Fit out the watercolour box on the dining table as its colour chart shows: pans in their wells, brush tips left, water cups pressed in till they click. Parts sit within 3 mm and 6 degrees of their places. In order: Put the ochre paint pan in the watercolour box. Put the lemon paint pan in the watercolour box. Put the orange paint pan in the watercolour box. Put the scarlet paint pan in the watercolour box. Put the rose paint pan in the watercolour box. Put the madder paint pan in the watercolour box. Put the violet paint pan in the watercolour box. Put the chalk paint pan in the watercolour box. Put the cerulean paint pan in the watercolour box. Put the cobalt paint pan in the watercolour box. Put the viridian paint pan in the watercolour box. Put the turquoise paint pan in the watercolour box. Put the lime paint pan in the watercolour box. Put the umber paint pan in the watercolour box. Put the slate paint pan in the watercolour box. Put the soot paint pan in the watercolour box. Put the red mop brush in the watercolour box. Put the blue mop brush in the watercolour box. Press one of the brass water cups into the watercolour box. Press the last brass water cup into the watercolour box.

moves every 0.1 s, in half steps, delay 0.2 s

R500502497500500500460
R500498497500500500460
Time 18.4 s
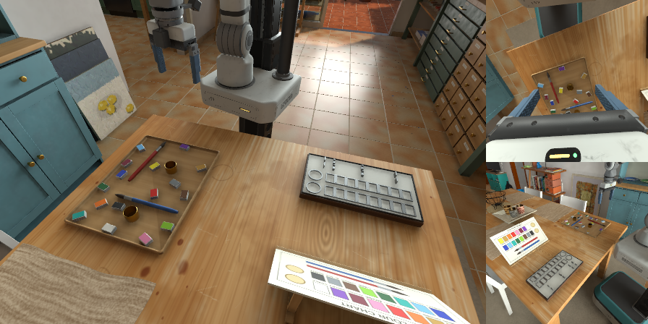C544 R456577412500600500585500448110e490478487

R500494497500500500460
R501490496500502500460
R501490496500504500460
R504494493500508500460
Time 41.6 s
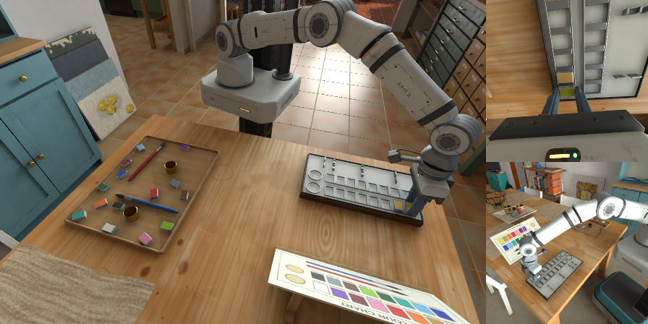C544 R611637347503600496531502595030e553550416

hold
hold
R499502499500500500509
hold
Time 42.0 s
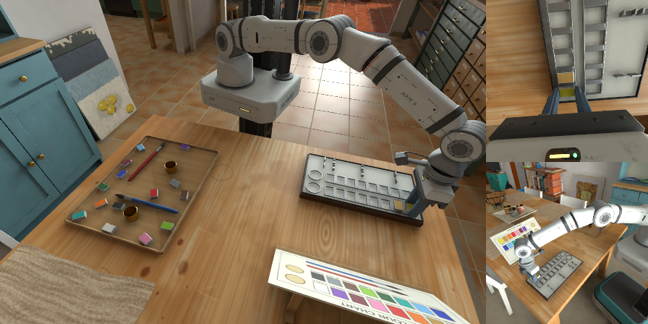C544 R611638347500600500531500595030e554555416

hold
R501504499
R501502499
R501494499
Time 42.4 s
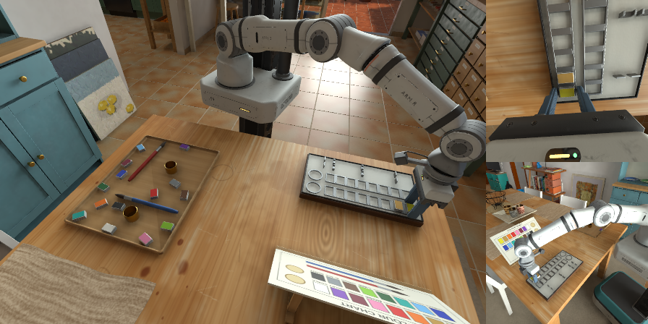C544 R611638347500600500531500595039e554554416

R499484499
R490474499
R476470500501504499500
R448480499501508499500
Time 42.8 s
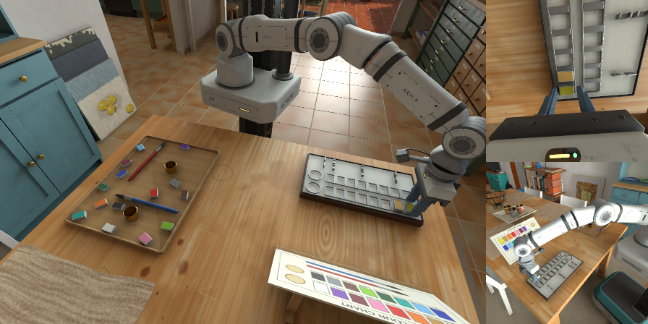C544 R610634347500600500531500595039e553551416

R421494499500508500500
R402500502500508500500
R393502504501510501500
R388502502501510501500
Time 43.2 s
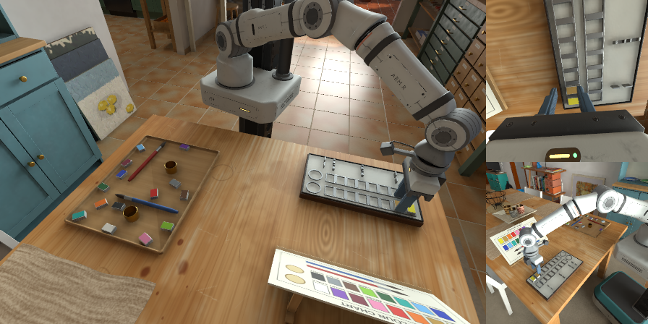C544 R595631347501600500536500593039e545536417

R387504501500510500500
R387504501500510500500
R387504501501508501500
R388504502501508501500
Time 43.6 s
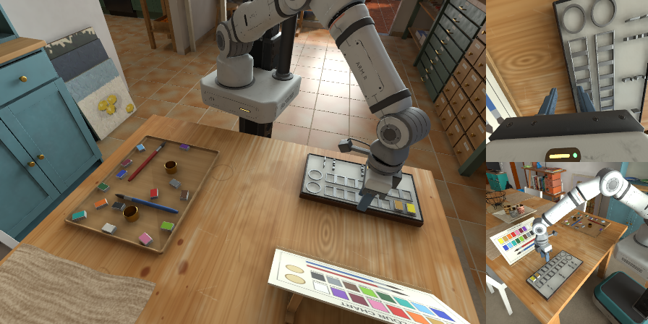C544 R570631348501600500543500590039e532524417

R388502502500510503500
R388502502499510501500
R387504501500510500500
R387504501501510501500
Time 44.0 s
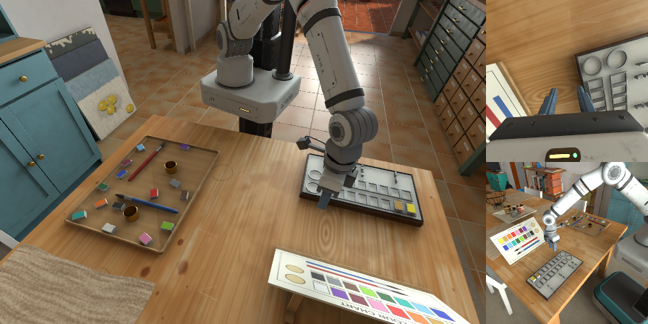C544 R546631349500600500549500587039e520516417

R387504501501508501500
R390502501500508500500
R388504502500510500500
R388504502500510503500
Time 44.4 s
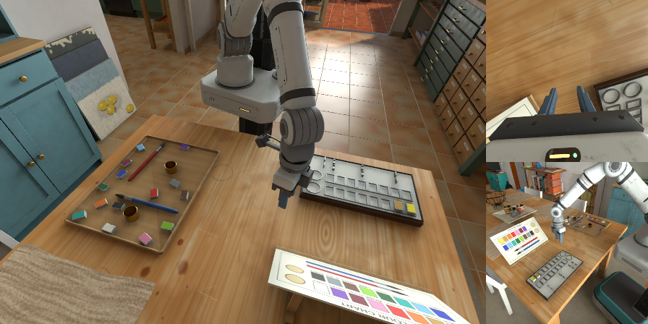C544 R521631350501600500555499583039e507512417

R388504502500508503500
R387502501501508501500
R385502503500510500500
R388504502500510500500
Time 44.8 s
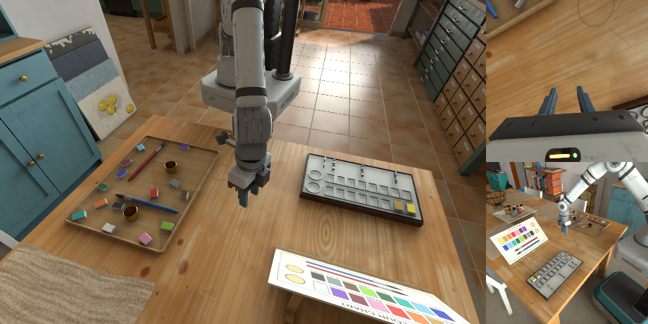C544 R497631350500600500561500580039e495510418

R388504502501510501500
R387504501500510503500
R387504501499510501500
R388502502500510500500
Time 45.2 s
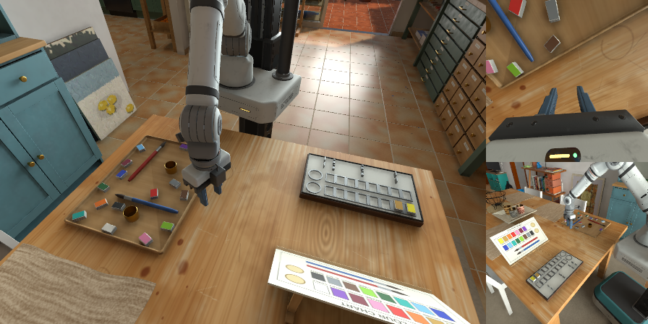C544 R472631351500600500566500575039e482510418

R388504502501508501500
R388504502501508501500
R388504502500510500500
R388502502499510501500
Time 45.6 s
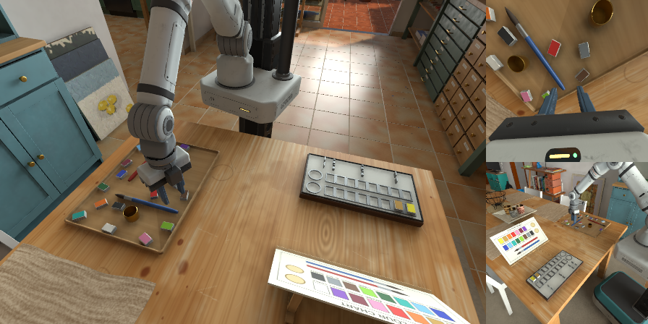C544 R448631352500600500571500570039e469512418

R387504501499510501500
R387504501501510501500
R388506502501508501500
R397508502500508500500
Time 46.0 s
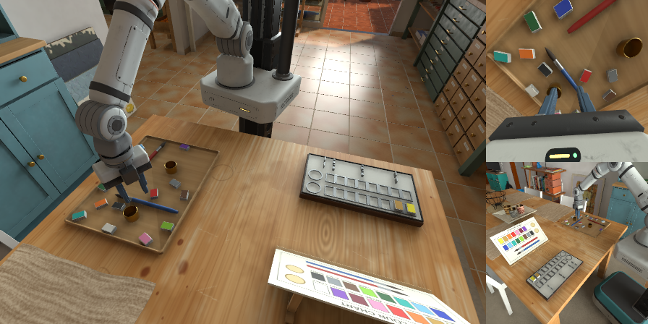C544 R424631353500600500577500564039e456518419

R408514501500510500500
R433528500499510501500
R460536500500508503500
R483530498
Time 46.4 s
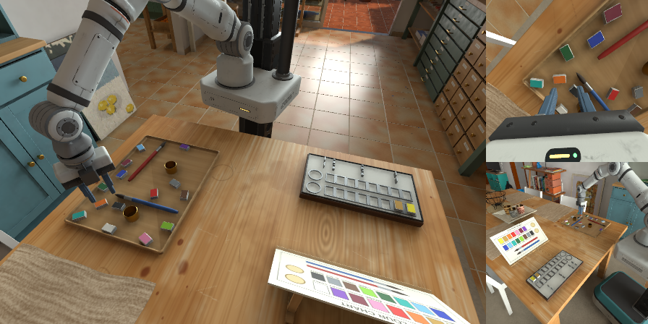C544 R404634353501600500581500559039e446525419

R496520499
hold
hold
hold
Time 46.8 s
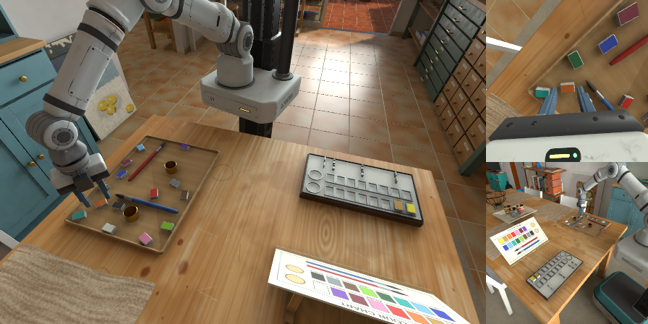C544 R402638354500600500582500558039e444528418

R500504497
hold
R501512499
R501520499
R501522499
R500518497
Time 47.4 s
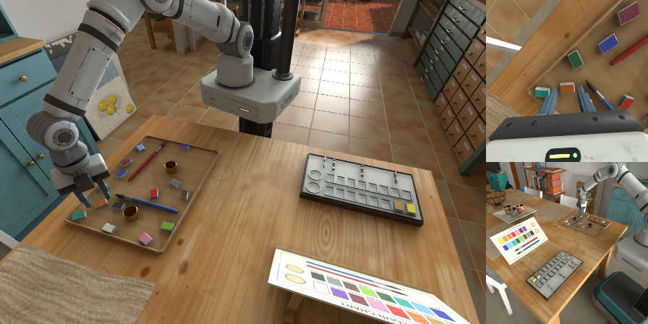C544 R402639353500600500582500558039e444529417

R500512497
R499508499
hold
hold
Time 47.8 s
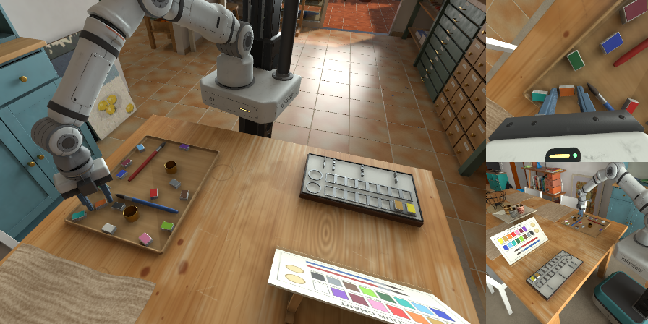C544 R402642353500600500582500558039e444530416

R501504499
hold
R501504499500500500489
hold
R500502497
hold
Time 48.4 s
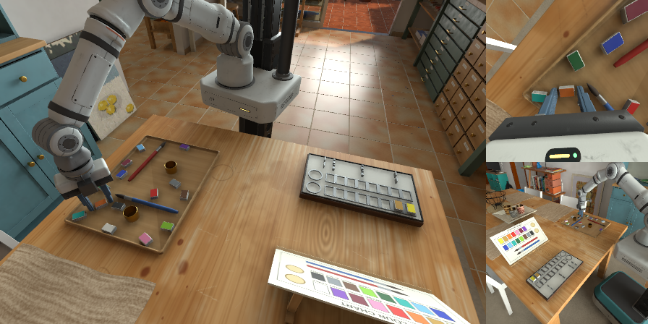C544 R402642354500600500582500558035e444530417

hold
R500494500
R501482499
R510464498
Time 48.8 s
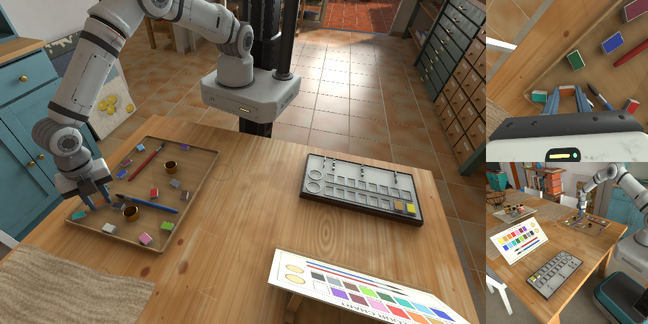C544 R402642353500600500582500558030e444530417

R524452497500496500500
R551456497500492500500
R576470498500490500500
R596486497500490500500
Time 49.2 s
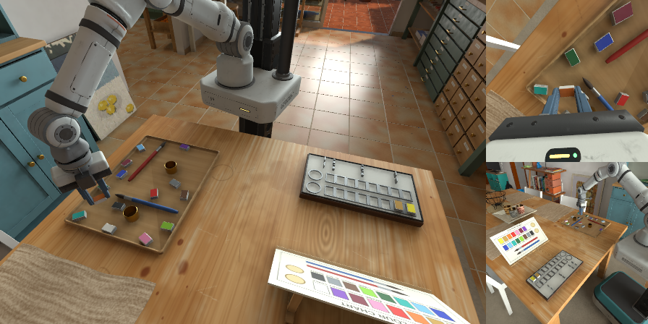C544 R406633353499600500581501559030e448523419

R607498496499490499500
R613504496499490499500
R612504495499490499500
R610504496499492499500
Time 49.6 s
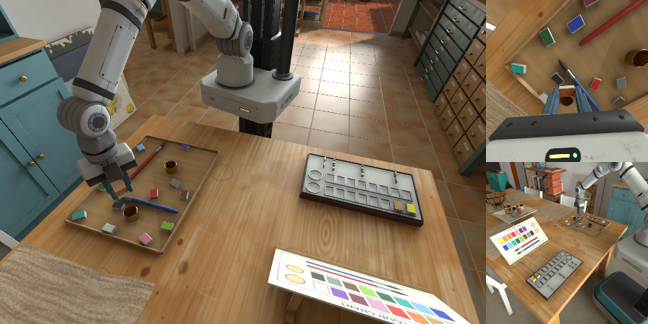C544 R427630353500600499576501565030e460514420

R610504496499490499500
R610502496499490499500
R610502496499490499500
R612502495497490497500
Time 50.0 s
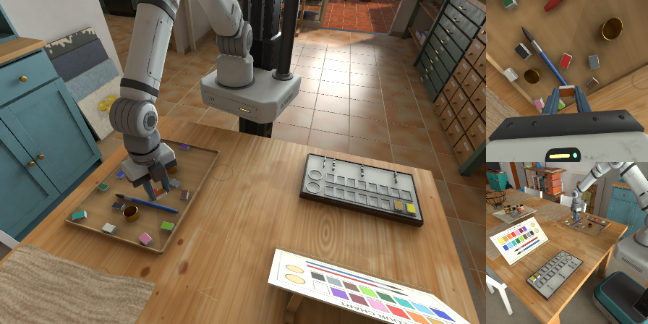C544 R451630353500600497571502571030e473509420

R613504496497490497500
R610504496499490499500
R610504496499490499500
R612504495497490497500
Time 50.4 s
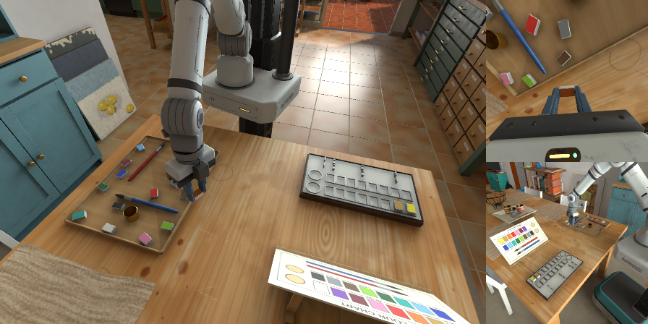C544 R475630353501600495565503576030e485507421

R612504495497490497500
R612502498497490497500
R612504498497490497500
R612504495497490497500
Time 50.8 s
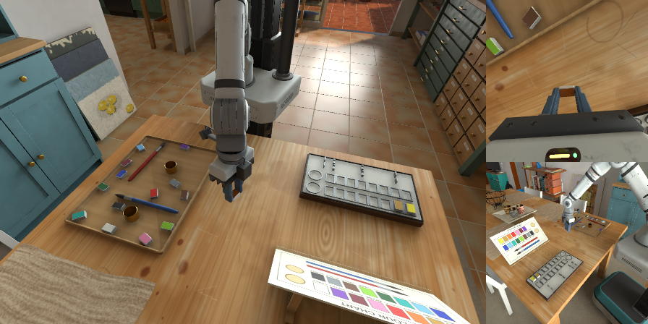C544 R499630352502600493559504580030e497506421

R612504495497490497500
R612502495497490497500
R610502496499490499500
R610502496499490499500
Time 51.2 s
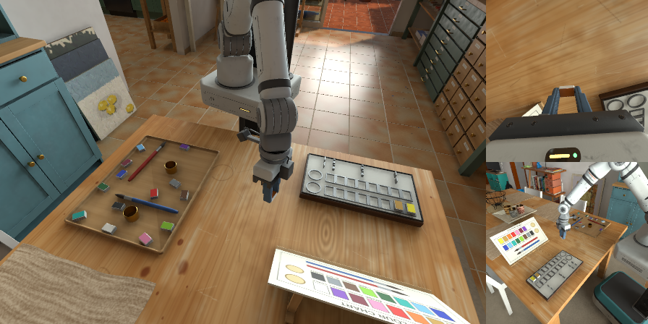C544 R524630352504600491553505584030e509508421

R612504498497490497500
R612504498497490497500
R610504496497490497500
R610504496499490499500
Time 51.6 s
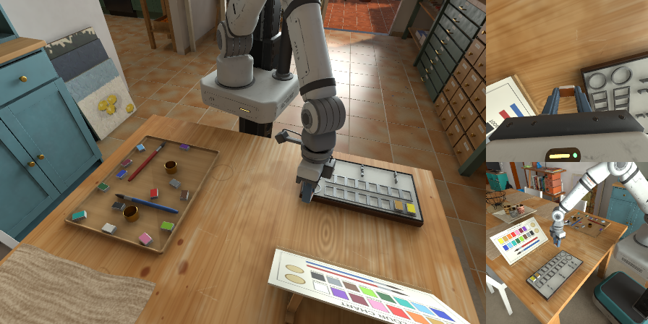C544 R548630352505599490547507588030e521511422

R612502495499490499500
R612504498500490497500
R610504496500490497500
R603504495499490499500
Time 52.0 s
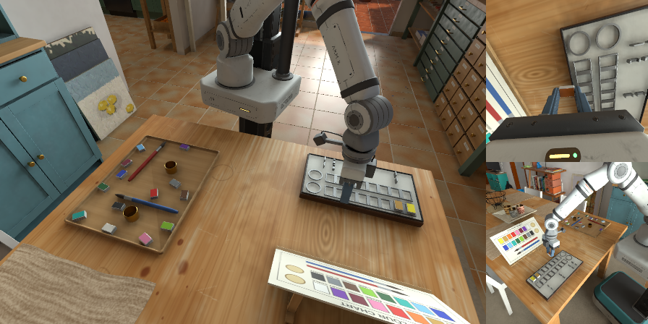C544 R572630351507599489540508591030e533518422

R593506497499490499500
R566514497499490499500
R540522498500492497500
R515522498
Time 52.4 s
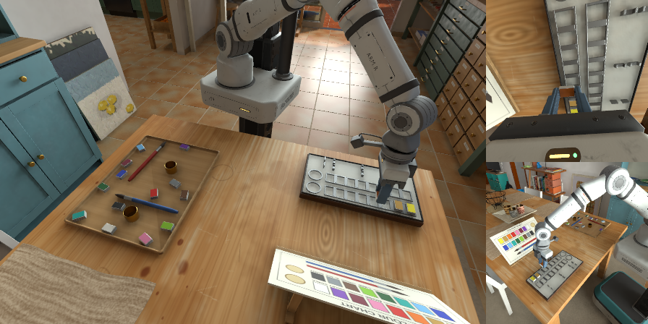C544 R593630351508599489533508594030e543526422

R504514498500498500500
R500508500
hold
hold
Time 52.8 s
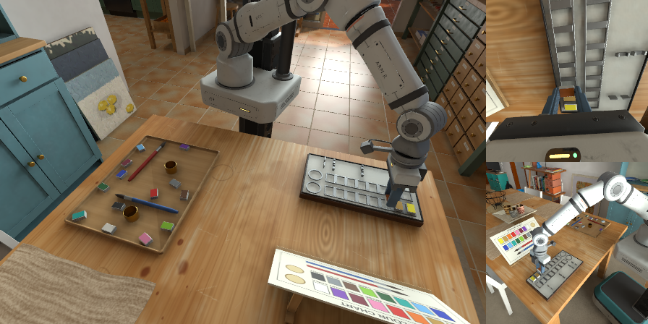C544 R597633351509599489531508595030e544528421

hold
R500512497
R500520497501500499500
R499522499
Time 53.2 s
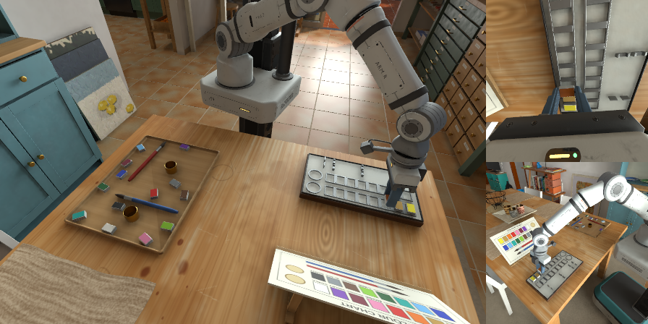C544 R597634351509599489531508595030e544529421

R499514499
R497508503
R496506504501500501500
R499506501509500508500
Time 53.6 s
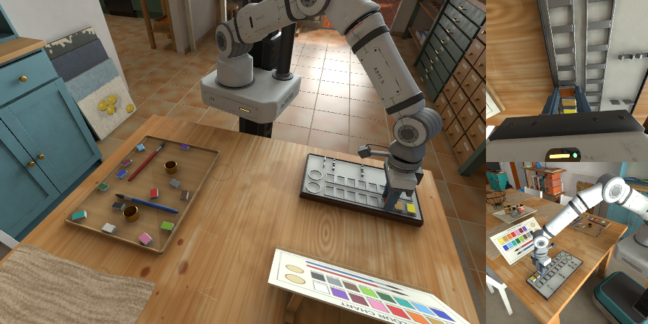C544 R596637351510599489531507595030e544530420

R499508499516500512500
R499510499516500512500
R500508497510500509500
R499506499506500505500
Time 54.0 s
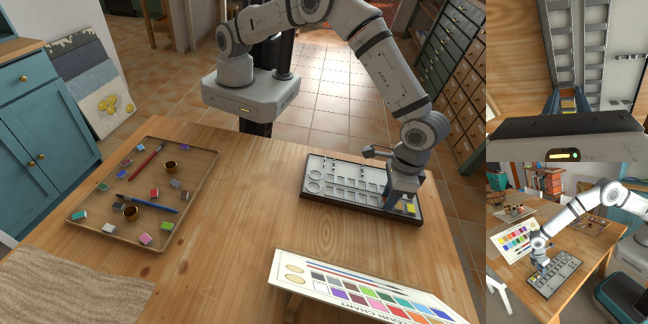C544 R596638352503600498530501595030e546535418

hold
hold
R499504499500500500507
hold
hold
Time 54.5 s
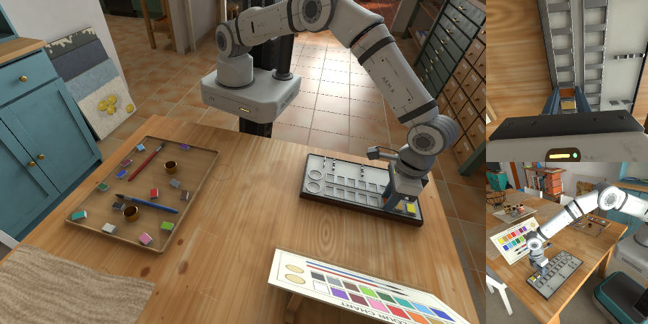C544 R596638352501600500530499595030e547537417

hold
R501502499
R501494499
R500484497
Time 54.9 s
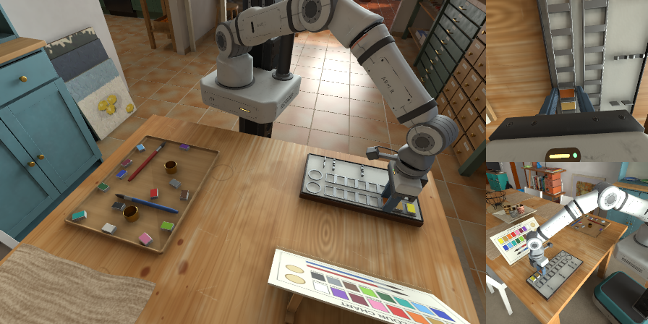C544 R596638352501600500530499595037e547537417

R491474498500498500500
R477470499500496500500
R448478502500492500500
R421492505500490500500
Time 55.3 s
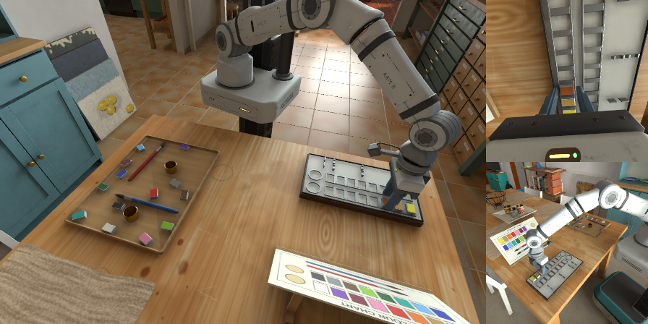C544 R595633352501600500529500596037e545533419

R403502504500490500500
R393504506501490501500
R389504508501490501500
R387502507500488500500
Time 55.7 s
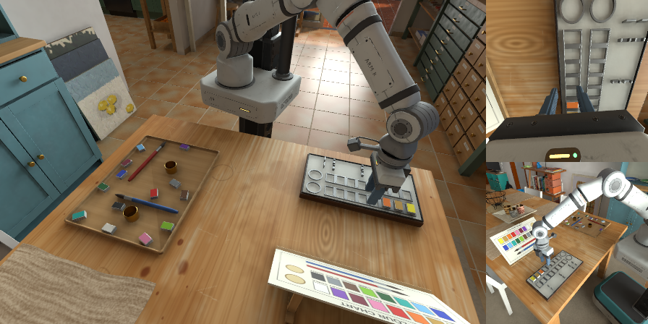C544 R577631353501600500523500597037e534522419

R388502505500488500500
R388504505501490501500
R388504505500490503500
R387504507500490503500
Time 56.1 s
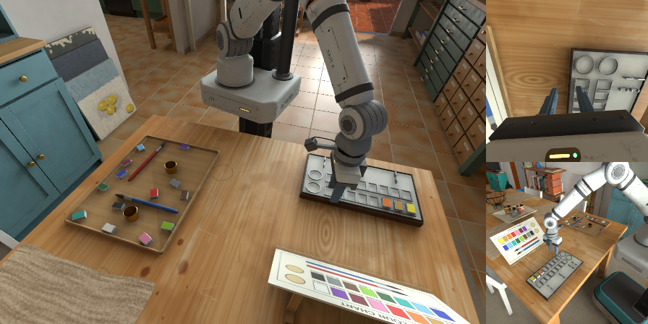C544 R553631355501600500514500599037e522514420

R389504508500490500500
R390504507500490500500
R388502505500490503500
R388502505500490503500
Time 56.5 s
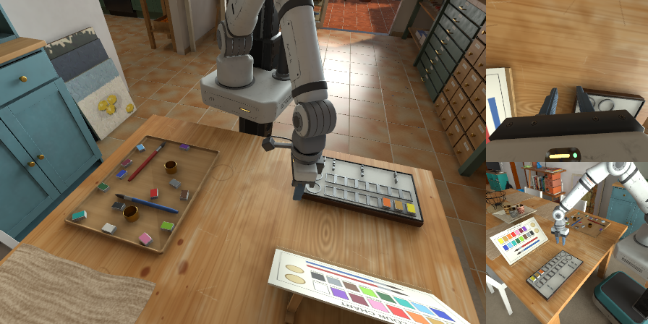C544 R529631357501600500507500600037e509508421

R387504507500488500500
R387504507500488500500
R389504508501490501500
R390504507500490503500
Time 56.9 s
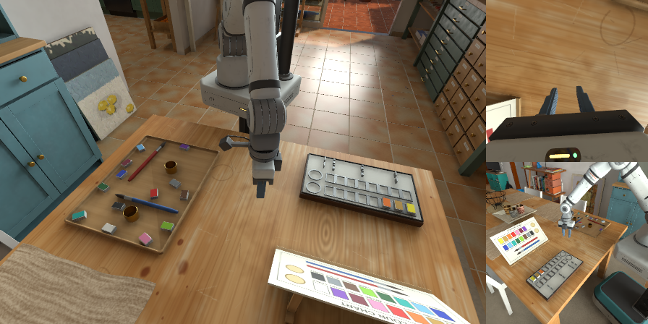C544 R504631358501600500498500600037e497506422

R388504505499490501500
R388502505500490500500
R388502505501490501500
R387504507500490503500
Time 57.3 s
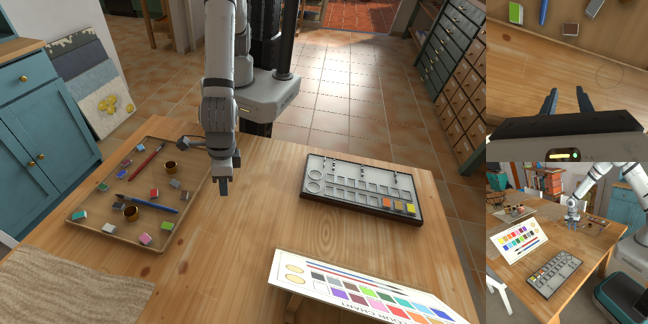C544 R480631360501600500490500600037e484505422

R389504508499490501500
R390504507500490500500
R397508505501488501500
R407516506501488501500
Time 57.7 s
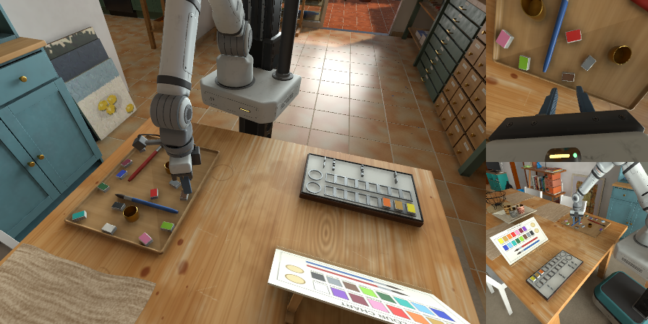C544 R456631362500600499483501599037e472506423

R434526503499490501500
R460534502499492501500
R483530498
R496520499
